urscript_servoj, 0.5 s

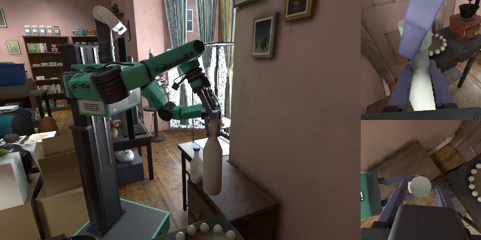R joints 92 26 -73 84 -110 91 -131, 535 -28 352, 44 4 -90, 10 -100 0, 47. L joints 28 13 -15 82 -104 69 -61, 538 -32 280, 30 -87 -39, -94 -33 0, 28. Torso joints 672. Camera 704 -734 555, -37 88 -30, 92 38 -3
servoj([1.6110, 0.4609, -1.2791, 1.4648, -1.9248, 1.5904, -2.2892]) # right
rq_move(104) # right
servoj([0.4923, 0.2317, -0.2597, 1.4315, -1.8175, 1.2014, -1.0589]) # left
rq_move(167) # left
set_torso([0.672])

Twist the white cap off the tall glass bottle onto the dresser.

servoj([1.6002, 0.5740, -1.3147, 1.7481, -2.1065, 1.4787, -2.1111]) # right
rq_move(254) # right
servoj([0.4906, 0.2339, -0.2583, 1.4377, -1.8153, 1.1999, -1.0574]) # left
rq_move(255) # left
